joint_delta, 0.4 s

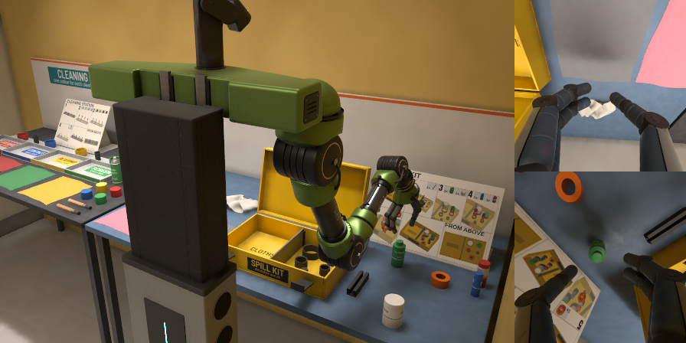R joints 6 24 97 -17 -84 -157, 641 -307 987, 0 0 -100, -85 53 0, 65, tips 0 -42 145, 12 41 146, -12 41 146. L joints 23 14 123 -34 -107 -128, 480 444 1042, 18 0 -98, 0 100 0, 26, tips 0 22 146, 12 -21 147, -12 -21 147. Torso joints 653. Base. Camera -759 -637 1736, 78 51 -38, 54 -84 -1

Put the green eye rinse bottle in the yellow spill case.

R499489443496565522501t500500500i500500500m500500500 L500500500500500500501t500500500i500500500m500500500 B500500500
